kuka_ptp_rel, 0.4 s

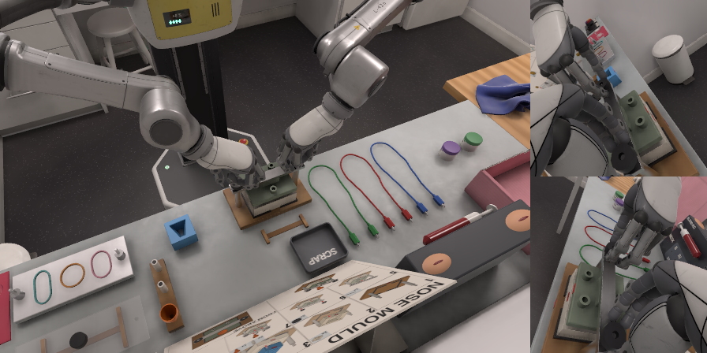R joints 94 59 -100 119 83 -29 14, 592 -72 115, -1 -1 -100, 37 93 -2, 34, tips 14 25 134, 25 76 136, 7 75 135, -11 43 71. L joints 87 58 -87 112 107 -40 -24, 592 80 114, 1 0 -100, -6 100 0, 34, tips 14 -25 134, 26 -75 135, 6 -76 135, -11 -44 71. Torso joints 679. Base. Camera 1002 -200 716, -53 26 -81, 42 91 1

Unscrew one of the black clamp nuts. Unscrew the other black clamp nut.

R: PTP_REL {A1 -10.88, A2 -2.51, A3 9.99, A4 7.22, A5 -32.56, A6 -28.72, A7 55.27}
R: GRIP(33.9)
L: PTP_REL {A1 -4.09, A2 -9.90, A3 11.36, A4 -17.17, A5 15.73, A6 -29.85, A7 -42.56}
L: GRIP(34.3)
